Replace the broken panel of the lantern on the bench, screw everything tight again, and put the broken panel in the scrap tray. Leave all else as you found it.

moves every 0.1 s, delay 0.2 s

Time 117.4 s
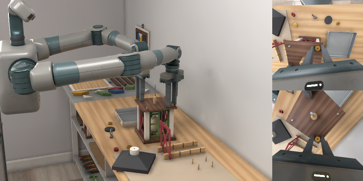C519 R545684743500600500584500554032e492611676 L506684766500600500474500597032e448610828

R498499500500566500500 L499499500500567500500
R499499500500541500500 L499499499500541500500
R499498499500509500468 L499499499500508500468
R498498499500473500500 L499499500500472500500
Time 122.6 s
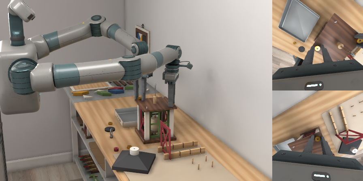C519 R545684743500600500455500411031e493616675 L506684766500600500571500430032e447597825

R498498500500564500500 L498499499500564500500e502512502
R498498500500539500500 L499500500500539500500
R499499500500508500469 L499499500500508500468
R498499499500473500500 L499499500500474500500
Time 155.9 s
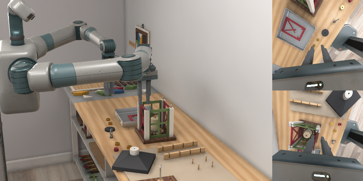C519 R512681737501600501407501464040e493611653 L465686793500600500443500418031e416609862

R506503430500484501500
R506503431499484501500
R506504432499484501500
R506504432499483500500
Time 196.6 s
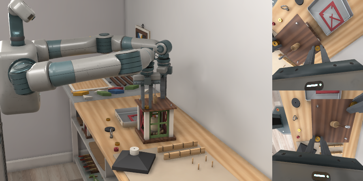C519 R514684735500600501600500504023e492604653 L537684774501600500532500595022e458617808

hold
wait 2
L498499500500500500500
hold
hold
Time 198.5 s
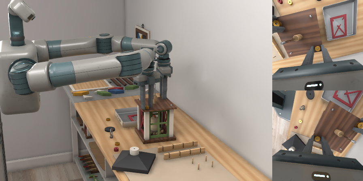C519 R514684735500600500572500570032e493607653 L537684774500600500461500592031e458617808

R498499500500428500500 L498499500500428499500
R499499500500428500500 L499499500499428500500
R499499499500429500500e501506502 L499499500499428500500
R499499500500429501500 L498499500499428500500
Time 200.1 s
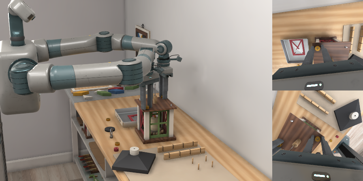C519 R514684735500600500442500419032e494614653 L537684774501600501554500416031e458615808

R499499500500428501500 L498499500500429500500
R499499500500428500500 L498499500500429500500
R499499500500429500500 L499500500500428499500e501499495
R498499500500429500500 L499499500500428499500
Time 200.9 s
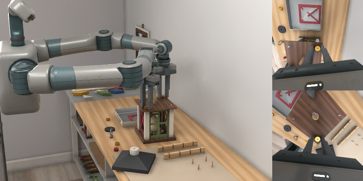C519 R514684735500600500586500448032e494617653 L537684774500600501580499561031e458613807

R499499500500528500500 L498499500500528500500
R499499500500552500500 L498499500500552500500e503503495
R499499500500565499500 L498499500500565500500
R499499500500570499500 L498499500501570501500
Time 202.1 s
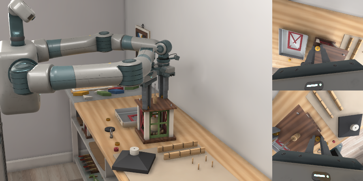C519 R514684735500600500433500426023e494614652 L537684774501600500545500410023e458615808

R499499500500571500500 L498499500501571500500
R499499500500572500500 L498499500501572500500
R499499500500572499500e500495504 L498499500502572500500e502503493
R499499500499572499500 L498499500502572500500
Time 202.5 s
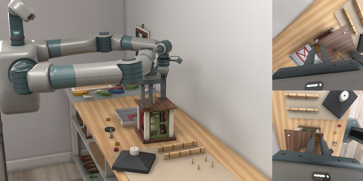C519 R514684735500600500400500499023e494613653 L537684774501600499465500406023e458616808

R499499500499572499500 L498499500502572500500
R499499500499572499500 L498499500501572500500e502503494
R499499500500572499500 L498499500501572500500
R499499500499571499500 L498499500501572500500
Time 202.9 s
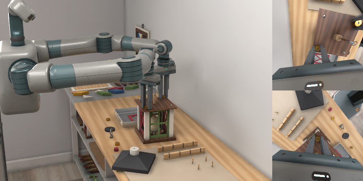C519 R514684735500600500432500573023e493611653 L537684774500600500407500463023e458617808

R499499500499571499500 L498499500501572500500e501502495
R499499500499572499500e499493504 L498499500500571500500
R499499500499572499500 L498499500500571500500
R499499500499572499500 L498499500500572500500
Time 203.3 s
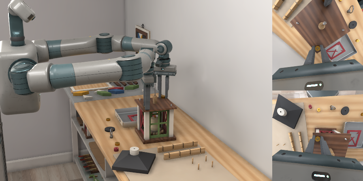C519 R514684735500600500507500600023e493610653 L537684774500600501410500544023e458617808

R499499500499572500500 L498499500500572500500
R499499500499572500500 L498499500501572500500e502501495
R499499500499572500500 L498499500501572500500
R499499500499568500500 L498499500501568500500
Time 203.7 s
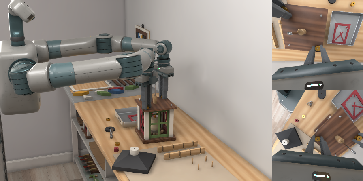C519 R514684735500600500585500553023e493607653 L537684774501600500481500598023e458618808

R499499500499548500500 L498499500501549500500
R499499500499526500500
hold
L498499500501502500500
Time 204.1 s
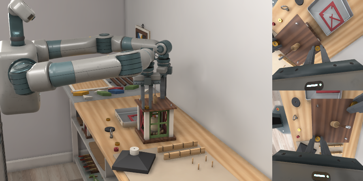C519 R514684735500600500600500504023e493605653 L537684774501600500533500594023e458618808

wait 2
R499499500500500500500
R499499500500496500510 L498499500501496500510
R499499500500488500509 L498499500501488500509
R499499500500473500500 L498499500501472500500
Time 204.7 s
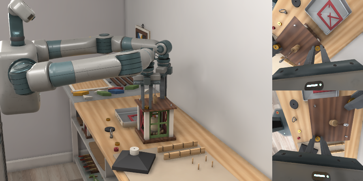C519 R514684735500600500600500503023e493605653 L537684774501600500534500594023e458618808

R499499500500454500500e501504503 L498499500500454500500e502499494
R499499500500440500500 L498499500500439500500
R499499500500432500500 L499499500500432499500
R498499500500429500500 L499499501500429499500e503500494
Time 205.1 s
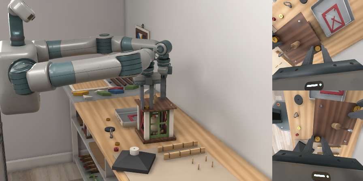C519 R514684735500600500593500537032e493606653 L537685774500600500500500600032e458617808

R498499500500428500500 L499499500500428499500
R499499500500428500500 L498499501499428499500
R499499500500428500500 L498499500499428499500e502500496
R499499500500429500500 L498499500499429500500
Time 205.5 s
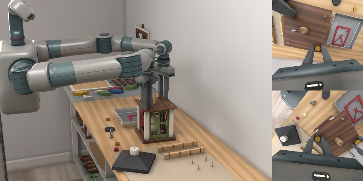C519 R514684735500600500537500593032e493608653 L537684774501600501427500568032e458617808

R499499500500429500500 L498498500499429500500
R498499500500429500500 L498498500499428500500e502499494
R499499499500428500500e501507503 L498499500500428500500
R499499500500428500500 L498499500500428500500
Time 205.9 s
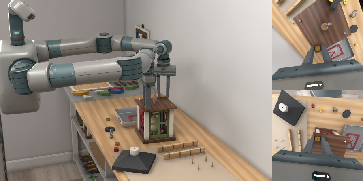C519 R514684735500600500457500590032e493611653 L537684774501600500400501493032e458617808

R499498500500428500500 L498499500500428500500
R498499500500428501500 L498499500500428499500
R498499500500428501500 L498499500500428499500
R499499500500429500500 L498499500499429499500e502499496
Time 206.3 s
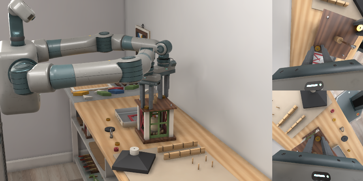C519 R514684735500600500404500529032e493613653 L537684774500600501438501421032e458616808

R499499500500429500500e501504504 L498499500499429500500
R499500500500428500500 L499499500499429500500
R499499500500428500500 L499498500499428500500
R499500500500428500500 L499499500500428499500
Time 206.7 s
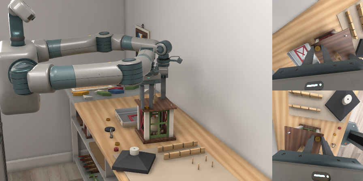C519 R514684735500600500414500450032e494614653 L537685774500600501516501401032e458614808

R499499500500429500500 L498499500500428499500
R498499500500429500500 L498499500500428499500e502501495
R498499500500428500500e500502502 L498499500499428499500
R498499500500428500500 L498499500499428499500
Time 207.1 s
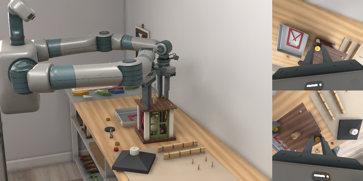C519 R514684735500600500489500401032e494616652 L537684774501600501589500454032e458615808

R499498500499428500500 L498498500499429500500e502500494
R499499500499429500500 L498499500499429500500
R499499500500428500500 L498499500499429500500e502498494
R499500500500445501500 L499499500500445499500
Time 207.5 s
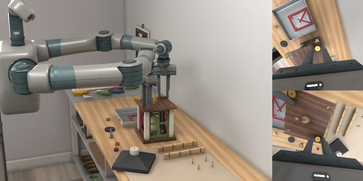C519 R514684735500600500558500418032e494616653 L537684774500600500597499524032e458614807

R499499500500474500500 L498499500500474499500
R499499500500510500468 L498499500500509500468
R498499500500540499500 L498499501500539500500
R499499500500558499500 L498499500500558500500
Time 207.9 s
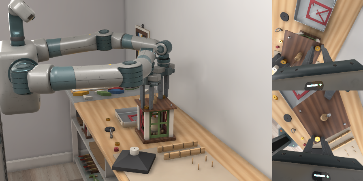C519 R514685735500600500591500458023e494617653 L537684774501600500572499569023e458613808

R499499500500566499500 L498499500501566500500e502503495
R499499500500568500500 L498499500501569500500
R499499500500569500500e500496503 L498499500501569500500
R499499500499569499500 L498499500501569500500
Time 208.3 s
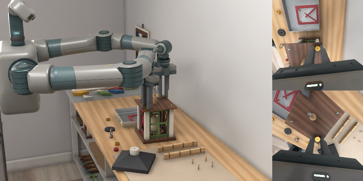C519 R514685735500600500551500414023e494617652 L537684774501600500599499516023e458614808

R499499500499570499500 L498499500501569500500
R499499500499570499500 L498499500501570500500
R499499500500569500500 L498499500501570501500e503505492
R499499500500569500500 L498499500501570501500
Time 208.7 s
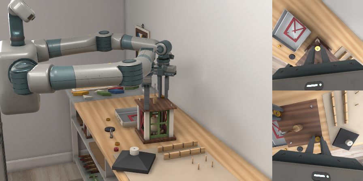C519 R514685735500600500473500404023e494615652 L537684774501600500581499441023e458615808

R499499501500569500500 L498499500501569500500
R499499501500570500500 L498499500501569500500e502502494
R499499501500569500500 L498499500501569500500
R499499501499569500500 L498499500502569500500
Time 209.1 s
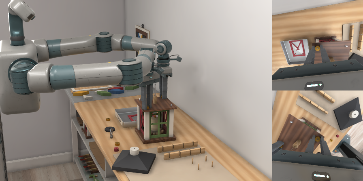C519 R514685735500600500412500452023e494614652 L537685774501600500513499401023e458616808

R499499501499569500500e500496505 L498499500502569500500
R499499501500570499500 L498499500502569500500
R499499501500570499500 L498499500501570500500
R499499501500570499500 L498499500501570500500e503502493
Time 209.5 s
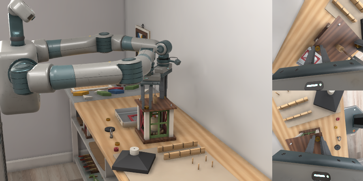C519 R514685735499600499404500529023e493612653 L537685774500600500438500421023e458616808

R499499501500569499500e499494502 L498499500501570500500
R499499501500569499500 L498499500501569500500
R499499500499569499500 L498499500501569500500
R499499500499569499500 L498499500501569500500e502504495
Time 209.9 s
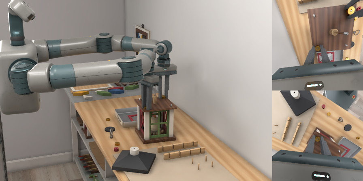C519 R514685735499600500455500589023e493610653 L537685774500600500401500490023e458617808

R499499500499569499500 L498499500500569500500
R499499500499563499500 L498499500500564500500
R499499500499553499500 L498499500500553500500e503501494
R499499500499543500500 L498499500501543500500
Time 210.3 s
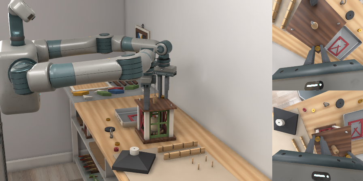C519 R514685735500600500532500595023e493608653 L537685774500600500423500564023e458618808

R499499500499537500500 L498499500501537500500
R499499500499535500500 L498499500501535500500
R499499500499535500500 L498499500501534500500
R499499500499535500500 L498499500501534500500
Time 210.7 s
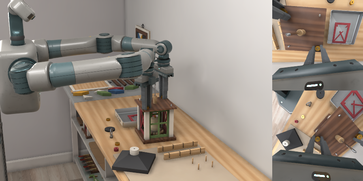C519 R514685735500600500574500567023e493607653 L537685774501600500465500594023e458617808

R499499500499535500500 L498499500501535500500
R499499500499531500500 L498499500501531500500
R499499500500524500500 L498499500501524500500
R499499500500496500500 L498499500500496500500
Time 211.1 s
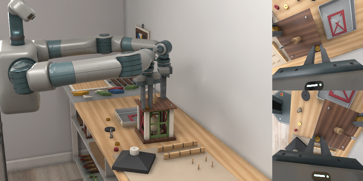C519 R514685735500600500594500533023e493606653 L537685774501600500503500600023e458618808

hold
hold
hold
hold
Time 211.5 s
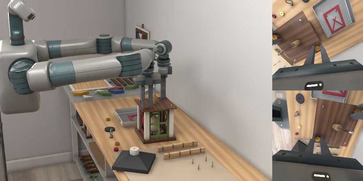C519 R514685735500600500595500530023e493607653 L537685774501600500506500600023e458619808

L498499500500492500510
L498499500500483500509
L498499500500467500500
L499499500499453500500e500499496
